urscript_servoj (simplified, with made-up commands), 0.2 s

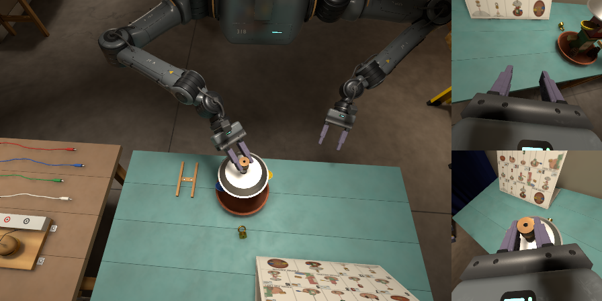R joints 91 44 -93 110 -32 -22 -75, 608 -40 255, 65 55 -53, 64 -77 0, 31. L joints 72 88 -103 137 -6 -33 -96, 454 275 137, 77 -28 -57, -34 -94 0, 56. Torso joints 377. Base. Camera 966 -51 995, -47 -6 -88, -7 100 -3
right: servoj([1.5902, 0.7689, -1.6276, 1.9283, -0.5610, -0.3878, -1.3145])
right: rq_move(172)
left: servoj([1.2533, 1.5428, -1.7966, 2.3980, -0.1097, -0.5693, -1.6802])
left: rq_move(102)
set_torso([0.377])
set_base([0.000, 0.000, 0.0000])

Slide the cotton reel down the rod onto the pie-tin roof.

right: servoj([1.5524, 0.7686, -1.6430, 1.9213, -0.5159, -0.4038, -1.3546])
right: rq_move(195)
set_base([0.000, 0.000, 0.0001])
